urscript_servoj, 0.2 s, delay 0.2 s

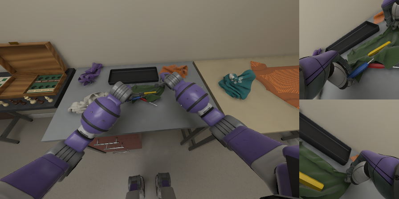R joints 53 22 -38 84 6 -56 40, 620 -136 832, 21 0 -98, 98 0 21, 0, tips 14 39 125, 22 49 125, 4 50 125, -13 47 122. L joints 45 18 -40 104 2 -84 49, 508 82 837, 0 0 -100, -99 -12 0, 10, tips 15 -34 124, 24 -60 125, 6 -58 126, -10 -43 56. Torso joints 465. Base. Head -5 55. Camera 142 -6 1342, 57 -5 -82, -9 -100 0
servoj([0.9211, 0.3850, -0.6710, 1.4677, 0.1032, -0.9820, 0.7010]) # right
rq_move(255) # right
set_thumb([0.014, 0.039, 0.125]) # right
set_index([0.022, 0.049, 0.125]) # right
set_middle([0.004, 0.050, 0.125]) # right
set_ring([-0.013, 0.047, 0.122]) # right
servoj([0.7896, 0.3225, -0.7039, 1.8118, 0.0316, -1.4729, 0.8505]) # left
rq_move(229) # left
set_thumb([0.015, -0.034, 0.124]) # left
set_index([0.024, -0.060, 0.125]) # left
set_middle([0.006, -0.058, 0.126]) # left
set_ring([-0.010, -0.043, 0.056]) # left
set_torso([0.465])
set_base([0.000, 0.000, 0.0000])
set_head([-0.0859, 0.9582])

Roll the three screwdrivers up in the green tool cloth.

servoj([0.9049, 0.4073, -0.6646, 1.4950, 0.1121, -0.9847, 0.6992]) # right
set_thumb([0.019, 0.071, 0.111]) # right
set_index([0.019, 0.032, 0.117]) # right
set_middle([0.005, 0.042, 0.121]) # right
servoj([0.7796, 0.3792, -0.6913, 1.8488, 0.0665, -1.4704, 0.8589]) # left
rq_move(255) # left
set_thumb([0.016, -0.049, 0.120]) # left
set_index([0.022, -0.053, 0.123]) # left
set_middle([0.005, -0.051, 0.123]) # left
set_ring([-0.010, -0.043, 0.055]) # left
